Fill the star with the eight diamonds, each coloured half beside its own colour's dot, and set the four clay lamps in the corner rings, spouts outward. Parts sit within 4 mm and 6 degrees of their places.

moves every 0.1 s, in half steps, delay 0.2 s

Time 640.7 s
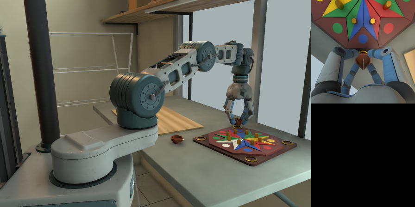C514 R586583506500600500443500582040t500470657i530500657m500530658r471500657e532513457

R499512498
R499508498
R500504500
hold
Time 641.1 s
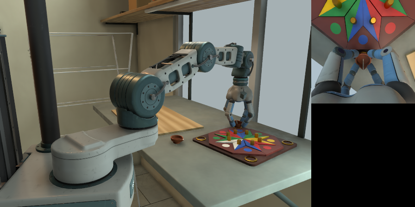C514 R586586506500600500444500583040t500470657i530500657m500530658r471500657e532514457

hold
Rt500505499i494500498m501493498r505500499
R500498500t500502499i498500499m500498499r502500499
Rt500499500i501500500m500501500r499500500
R500496500t500497500i503500500m500503500r497500500
R500492500t500495500i505500500m500505500r495500500
R500490500t500493500i506500500m500506500r494500500
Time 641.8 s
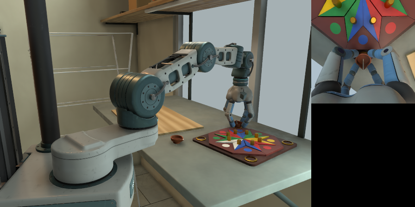C514 R586586506500600500444500583043t500469658i532500657m500531658r469500657e532514457

Rt500496500i504500500r496500500
Rm500502500
hold
hold
